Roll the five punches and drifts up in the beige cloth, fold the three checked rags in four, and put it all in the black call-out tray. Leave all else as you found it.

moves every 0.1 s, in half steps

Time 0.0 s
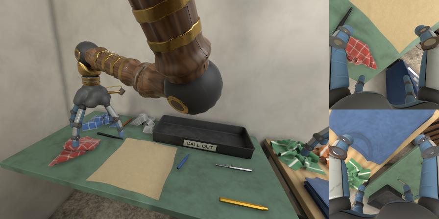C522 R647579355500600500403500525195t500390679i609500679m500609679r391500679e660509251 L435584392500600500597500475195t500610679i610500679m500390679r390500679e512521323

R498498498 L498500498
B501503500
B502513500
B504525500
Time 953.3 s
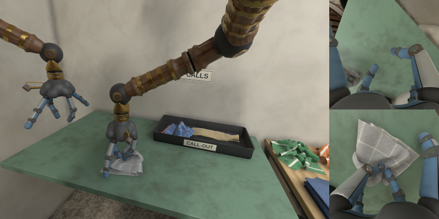C522 R459619395499600500405499531000t500491680i615500677m500511680r384500677e548495376 L384588422500600500407500536055t500537679i646500657m500463679r354500657e310464370

hold
hold
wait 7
Rt500512493i503500499m500484490r497500498
R498500498t500506496i514500493m500491494r485500492
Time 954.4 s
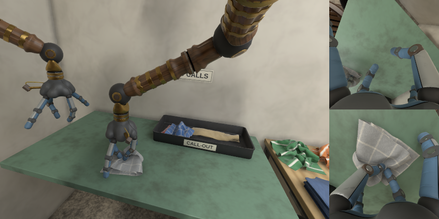C522 R459619395500600500405500531000t500491680i615500677m500511680r384500677e548495376 L384588422500600500407500536055t500537679i646500657m500463679r354500657e310464370

R496500500t500498498i520500489m500499498r476500485
R496500500t500494499i522500487m500504499r478500486
R496498500t500495499i518500487m500503499r484500489
R496498500t500492500i512500490m500507500r490500492
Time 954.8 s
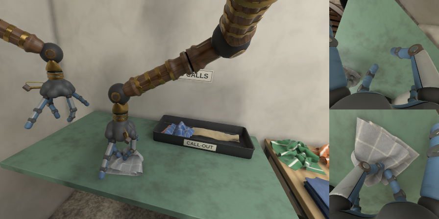C522 R458619395500600500405500531006t500487678i639500664m500513678r360500662e547496376 L384588422500600500407500536055t500537679i646500657m500463679r354500657e310464370

R496498500i507500494r494500495
R496498498t500494500m500506500
R496498498t500495501m500505501r496500496
R496500500t500495501m500505501
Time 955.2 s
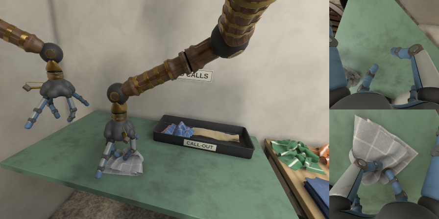C522 R457619395500600500405500531019t500480678i646500657m500519678r357500660e546496376 L384588422500600500407500536055t500537679i646500657m500463679r354500657e310464370

R496500500t500495500m500506500
R496498500t500495500
R498498500t500495500m500505500
R498500500t500494500m500504500
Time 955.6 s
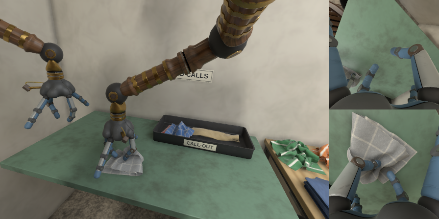C522 R456619396500600500405500531030t500475678i646500658m500524678r357500660e545496377 L384588422500600500407500536055t500537679i646500657m500463679r354500657e310464370

R496500500t500493500m500505500
R496498500m500504500
R498498498t500496501
hold
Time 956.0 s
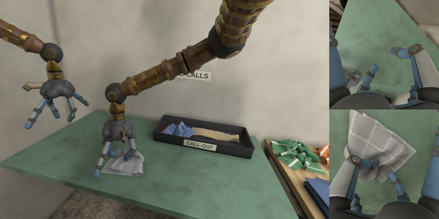C522 R455619396500600500405500531041t500469678i646500658m500529679r357500660e544496377 L384588422500600500407500536055t500537679i646500657m500463679r354500657e310464370

R500498498m500499499r497500497
Rt500504498i497500502m500493497r499500499
Rt500508496i493500506m500488494r503500502
Rt500510496i492500506m500486494r506500505
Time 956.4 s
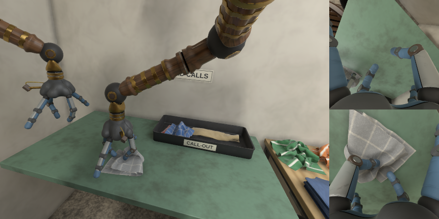C522 R455619396500600500405500531033t500471677i643500660m500524676r359500662e544496377 L384588422500600500407500536055t500537679i646500657m500463679r354500657e310464370

Ri492500506m500491496r508500506
Rt500495503i505500496m500508504r491500492
Rt500493504m500514506
Ri508500494m500513506r486500488
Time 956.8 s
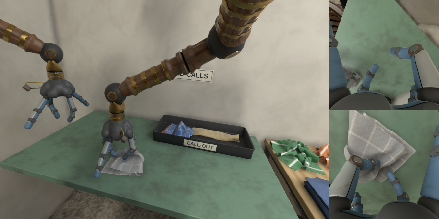C522 R455619396500600500405500531035t500472678i644500659m500526677r360500663e544496377 L384588422500600500407500536055t500537679i646500657m500463679r354500657e310464370

hold
Rt500498501m500503501r495500496
R502492498t500497500m500503500r495500496
R502482496t500496500
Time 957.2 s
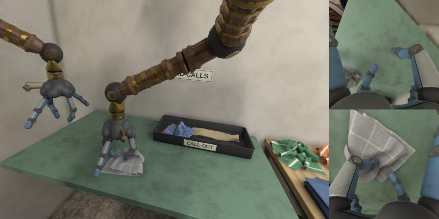C522 R455618396500600500405500531041t500470679i645500658m500530679r355500659e544496377 L384588422500600500407500536055t500537679i646500657m500463679r354500657e310464370

R502468496t500498500r499500499
R504456498r499500499
R506450496500500502500t500501500
R510452493500500504500e524472501
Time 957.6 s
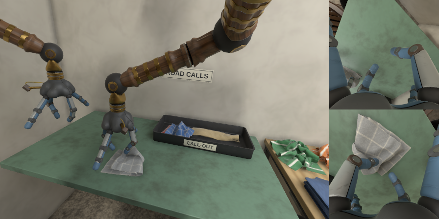C522 R456608396499600501405499531044t500468679i645500658m500532679r355500659e547492377 L384588422500600500407500536055t500537679i646500657m500463679r354500657e310464370

R521456491502500506500e538470496
R533462490503498510500e557476487
R541468486503498512500
R545474484501498512500
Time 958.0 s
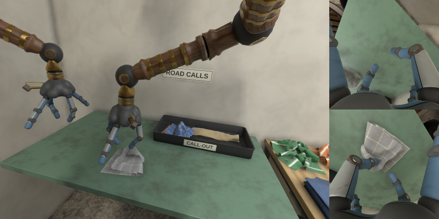C522 R463600394491600503405491530044t500468679i645500658m500532679r355500659e559486375 L384588422500600500407500536055t500537679i646500657m500463679r354500657e310464370

R547480485501498512500
R547486485503498512500
R549492485503496514500e570492462
R551496483505496516500
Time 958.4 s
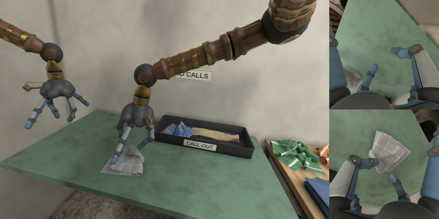C522 R471598391483598505406482528044t500468679i645500658m500532679r355500659e576484367 L384588422500600500407500536055t500537679i646500657m500463679r354500657e310464370

R551500483505498518500
R551504481505498520500
R551506481507498522500
R549508481507498520500
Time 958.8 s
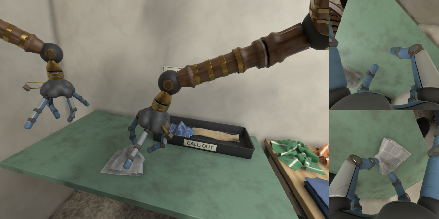C522 R483599387466594509410465525044t500468679i645500658m500532679r355500659e594487352 L384588422500600500407500536055t500537679i646500657m500463679r354500657e310464370

R539508482505498516500
R527508487503498512500e532498466
R514506493
R506502496500500502500
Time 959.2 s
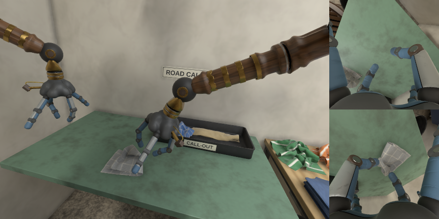C522 R488600386459591511412458523044t500468679i645500658m500532679r355500659e602487343 L384588422500600500407500536055t500537679i646500657m500463679r354500657e310464370

hold
hold
R498498498498506498500t500501500m500499500
R494498498498512496500t500505500m500495500
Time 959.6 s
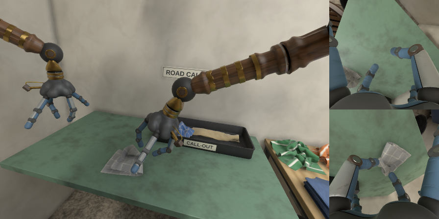C522 R488600386460591511413458525044t500469679i645500658m500532679r355500659e602488343 L384588422500600500407500536055t500537679i646500657m500463679r354500657e310464370

R488500495498520496500
R484500495496526494500t500505500m500495500
R484498497496530492500t500504500m500495500
R484500499496530492500t500503499m500496498r499500499
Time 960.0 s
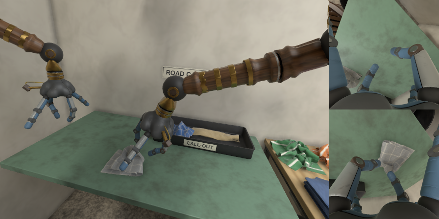C522 R484600385468593516418464544031t500475679i645500658m500526679r355500659e600496342 L384588422500600500407500536055t500537679i646500657m500463679r354500657e310464370

R484500497496530494500t500502500m500498500
R484500495496530492500t500502499m500497499
R486500497496530492500t500505498i498500502m500492497r501500501e471530514
R486502497494528492500t500503500i501500499m500497500r498500498
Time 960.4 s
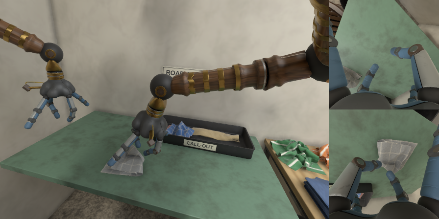C522 R481601386477595519428470563022t500479677i645500659m500520677r357500660e594504343 L384588422500600500407500536055t500537679i646500657m500463679r354500657e310464370

R486502497494528494500t500503501m500498501
R486502497496530494500m500500502
R486504497500530496500m500500501
R484506497502530498500t500503499i500500499m500495498r498500498
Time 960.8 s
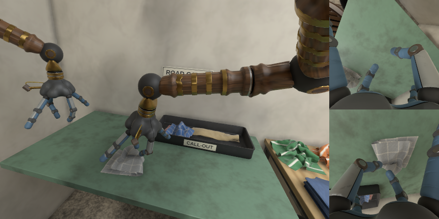C522 R478602386485597521444474579020t500481679i645500659m500520679r357500660e588512345 L384588422500600500407500536055t500537679i646500657m500463679r354500657e310464370

R484508495504530500500t500502500i501500499m500498500r497500497
R484510495504530502500t500502499m500496499r497500498
R484510497504530502500t500505497i500500499m500493496r500500499e474538493
R486512497504530500500t500501500i503500497m500499500r497500497
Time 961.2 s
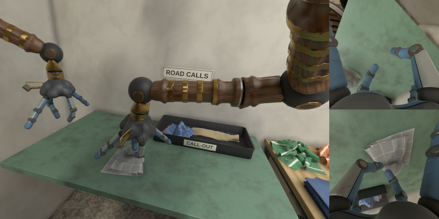C522 R475604385489596525461472588013t500484677i642500661m500516677r357500660e583521342 L384588422500600500407500536055t500537679i646500657m500463679r354500657e310464370

R488514497504530500500t500503499i502500499m500496498r501500501
R490514495502530500500t500505498i499500500m500493497r506500505
R492512496502530500500t500498501i505500496m500503502r499500499
R496514498504528500500t500496502r497500497
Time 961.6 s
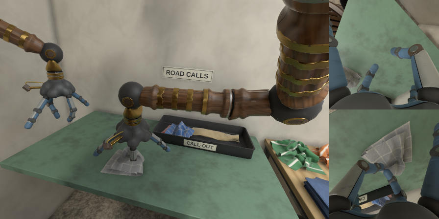C522 R473607385496596529486471594007t500486677i643500660m500512676r358500661e577530339 L384588422500600500407500536055t500537679i646500657m500463679r354500657e310464370

R498522498504516500500
R500530496
R502532498502500500500e498504496
R502530498e498504498
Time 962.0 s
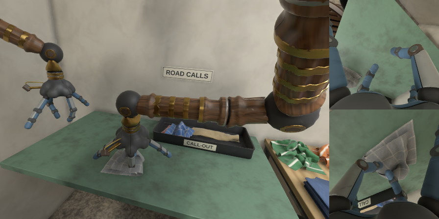C522 R473613385497595531490469595015t500482679i645500658m500517678r354500657e574534337 L384588422500600500407500536055t500537679i646500657m500463679r354500657e310464370

R500522496e498506496
R502516496502500500500e498504496
R502506498
hold
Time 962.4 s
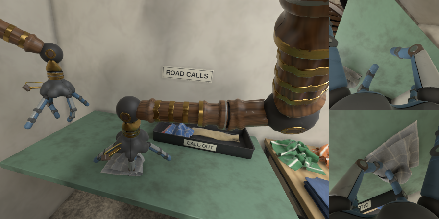C522 R473617385497595532490468594015t500482679i645500658m500517679r354500657e574535336 L384588422500600500407500536055t500537679i646500657m500463679r354500657e310464370

hold
R500498500t500497500m500503500
R500498502498502502500t500491500m500509500
R502498502498504502500t500486500m500514500
R502496504498504500500t500486500m500515500
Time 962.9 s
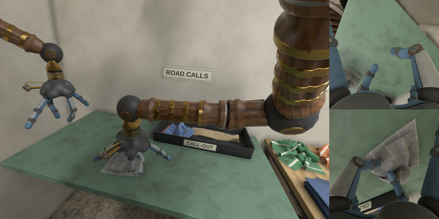C522 R473617386497595530492469595035t500472678i645500658m500526678r354500657e574535336 L384588422500600500407500536055t500537679i646500657m500463679r354500657e311464370

R502496506498504500500m500511501
R502498504498506500500
R502498504496506500500
R500498504496504500500m500501500
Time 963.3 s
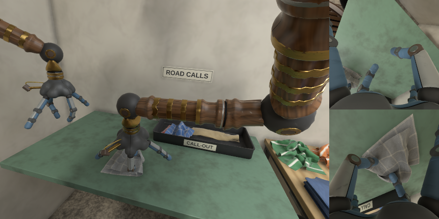C522 R473617387498596528495472596049t500466678i645500658m500534679r354500657e572536336 L384588422500600500407500536055t500537679i646500657m500463679r354500657e311464370

R500498506498504500500
R502498506498506500500
R502498506496506500500
R502498504496506502500t500497500m500503500
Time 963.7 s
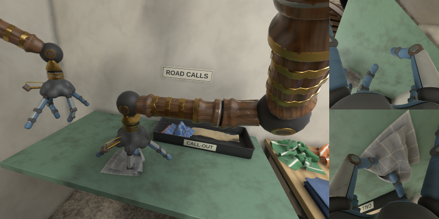C522 R472617389500597525500475597049t500466679i645500658m500535679r354500657e571537337 L384588422500600500407500536055t500537679i646500657m500463679r354500657e311464370

R504498504496506502500t500491500m500509500
R504498506494504500500t500489500m500511500
R502498506490504499500
R502500506490504501500
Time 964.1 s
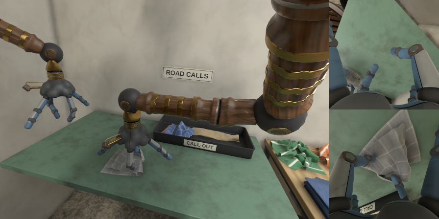C522 R473617390500598520503480598068t500456678i645500658m500544679r354500657e569537338 L384588422500600500407500536055t500537679i646500657m500463679r354500657e311464370

R502500506490502501500
R504502504490502499500
R504500504490504499500
R502502504490504501500
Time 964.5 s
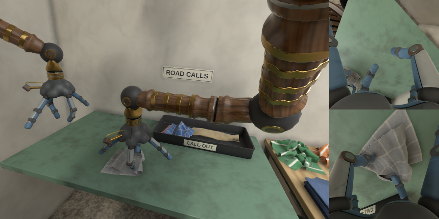C522 R473617392500599512506488599071t500455678i645500658m500545679r354500657e567537339 L384588422500600500407500536055t500537679i646500657m500463679r354500657e311464370

R502502504490502501500e491494514
R502502504492502502500
R504502504494502500500
R504502502494502500500
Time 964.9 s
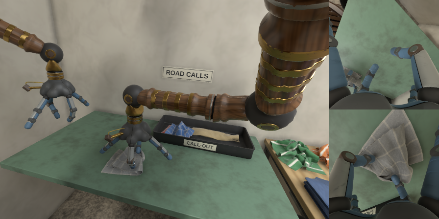C522 R474618393500600505507495600071t500454678i645500658m500545679r354500657e566536341 L384588422500600500407500536055t500537679i646500657m500463679r354500657e311464370

hold
Rm500501500
hold
hold
R502498498500502500500t500494500m500506500
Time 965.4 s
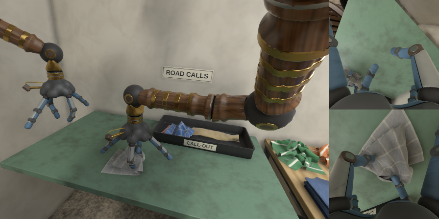C522 R474618393500600504508496600072t500454678i645500658m500546679r354500657e565536342 L384588422500600500407500536055t500537679i646500657m500463679r354500657e310464370

R502500500500504500500t500491500m500510500
R504500502500506500500m500511500
R504500502500508500500t500494500m500509500
R506500502500508500500t500497501m500504501
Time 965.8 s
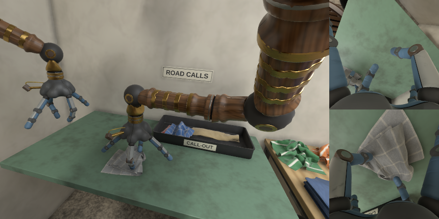C522 R474618394500600504513496599090t500446678i645500658m500555678r354500657e565537341 L384588422500600500407500536055t500537679i646500657m500463679r354500657e310464370

R506500502500508500500
R506498502500508500500t500502500m500497500r501500501
R506498500500508500500t500504499i498500502m500494499r503500503
R508500500500508500500t500501499i498500501m500498499r502500502
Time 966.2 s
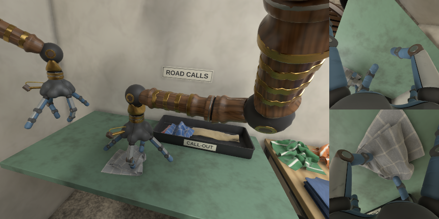C522 R475618395501600504519496598084t500448678i645500658m500552678r355500659e565538340 L384588422500600500407500536055t500537679i646500657m500463679r354500657e310464370

R506500502498508500500t500494500i499500500m500505500r500500501
R506500502498508500500t500489501i501500499m500511501r498500498
R506500502500508502500i505500496m500511501
R506498502500508502500t500493501i505500496m500510501
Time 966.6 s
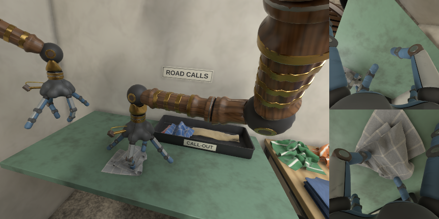C522 R476619396500600502525498597095t500442678i644500660m500556678r357500660e565539339 L384588422500600500407500536055t500537679i646500657m500463679r354500657e310464370

R506498502498508500500t500493501i504500496m500510501r496500496
R506500500498508500500t500493501m500511501r497500497
R506502500498506500500t500492501m500511501
R506500500500504500500i504500496m500512501
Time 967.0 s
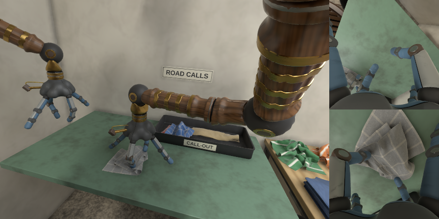C522 R477619396500600501530499595098t500441679i643500660m500558678r358500661e564539339 L384588422500600500407500536055t500537679i646500657m500463679r354500657e310464370

R504500500500504500500t500491501m500513501r497500497
Rt500491500m500513501e500496506
R502498498t500490500m500514501r497500497
Ri504500496r497500497
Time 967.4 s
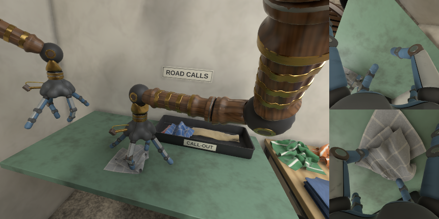C522 R478619397500600501531499595118t500432679i643500660m500569679r360500663e565539339 L384588422500600500407500536055t500537679i646500657m500463679r354500657e310464370

Rt500499500i502500498m500502500r495500495
Rt500507500i501500499m500489499r496500496
Rt500502500i503500497m500498499r494500494
Rt500505500m500495500
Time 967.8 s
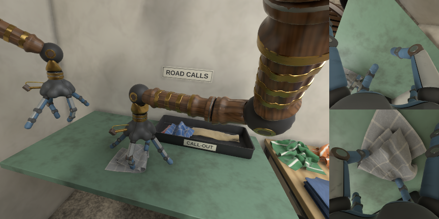C522 R478619397500600501531499595111t500435679i642500661m500565679r361500663e565539339 L384588422500600500407500536055t500537679i646500657m500463679r354500657e310464370

Rt500503500i503500497m500496500
Rt500508499i501500499m500489499r497500497
Rt500511498i496500503m500484497r501500501
Rt500510498i493500505r505500504
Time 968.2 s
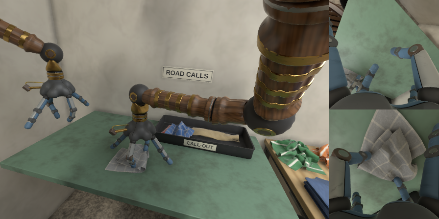C522 R478619397500600501531499595095t500442678i640500663m500557678r362500664e565539339 L384588422500600500407500536055t500537679i646500657m500463679r354500657e310464370

Rt500507499i493500506m500492499r506500504
Rt500503501m500498501r505500504
Ri501500499
Ri503500498m500501501r502500501
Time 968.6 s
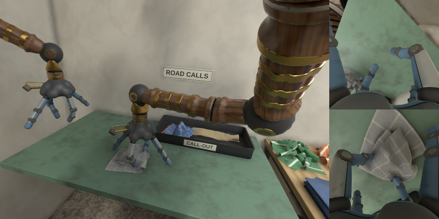C522 R478619397500600501531499595082t500448678i632500669m500550677r367500668e565539339 L384588422500600500407500536055t500537679i646500657m500463679r354500657e310464370

Ri502500498r498500498
Ri503500498m500501501r495500496
R502492498i505500496r496500497
R502482498i504500497m500501501r496500497
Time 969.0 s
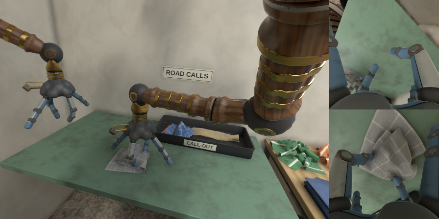C522 R478618397500600501531499595083t500449678i637500665m500551678r365500666e565539339 L384588422500600500407500536055t500537679i646500657m500463679r354500657e310464370

R502468498500498502500i505500495r497500497
R504456498500496502500t500498501i511500491m500502501r490500492
R504450498500492500500t500492501m500507501
R506454496500488500500i511500491m500508500r493500494e513476519
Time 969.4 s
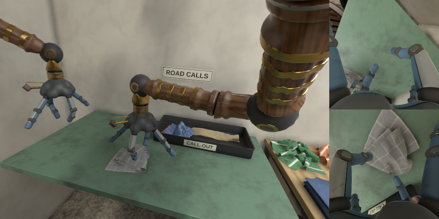C522 R478608396500600501527499596091t500444679i643500660m500555679r355500659e567536340 L384588422500600500407500536055t500537679i646500657m500463679r354500657e310464370

R508464496500482502500t500494500i505500496
R512474495500474504500
R514478493502470504500
R521480491502468504500
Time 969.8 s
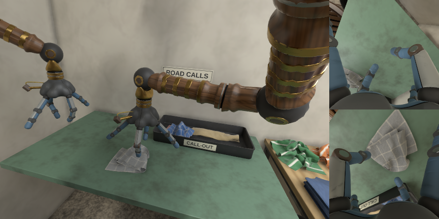C522 R481603396497600502507499600100t500440679i645500659m500560679r354500657e572532342 L384588422500600500407500536055t500537679i646500657m500463679r354500657e310464370

R525480491502468504500
R527480491502468504500e534472498
R529484490502468504500e534470498
R529486490502468504500t500501500e532474494
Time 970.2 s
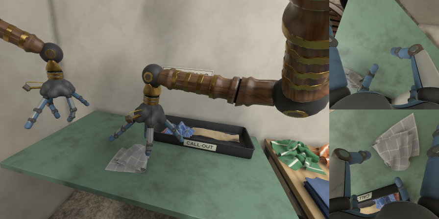C522 R486599394493600502482497598100t500440679i644500659m500560679r354500657e580526340 L384588422500600500407500536055t500537679i646500657m500463679r354500657e310464370

R527490489504470504500t500506500m500494500e531478492
R527494489504470504500t500512500m500488500
R525496491504470504500t500512500m500488500
R523498491506470506500t500503500m500497500
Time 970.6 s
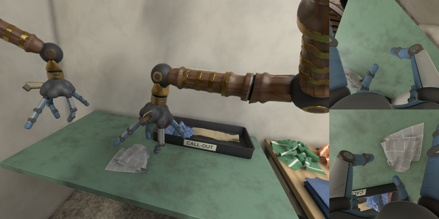C522 R491598393490599503462493592080t500451679i644500659m500551679r354500657e588521337 L384588422500600500407500536055t500537679i646500657m500463679r354500657e310464370

R521498491510470509500t500504499i500500499m500494499r502500502
R521498491510470509500t500503500i502500498m500497500r499500500
R521500491510470507500t500503499i502500498m500497499r500500501
R521500491510472507500t500506499i501500499m500492498r504500503
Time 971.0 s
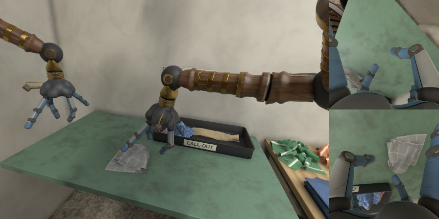C522 R495598391483598507442484580072t500454679i642500661m500546678r354500657e595518331 L384588422500600500407500536055t500537679i646500657m500463679r354500657e310464370

R521500491508472508500t500501500i503500497m500499500r501500500
R523498489508470508500t500504499i502500498m500494499r501500500e531476478
R523498489510470509500t500498501i505500496m500503501r494500495
R523498491510470509500m500502501
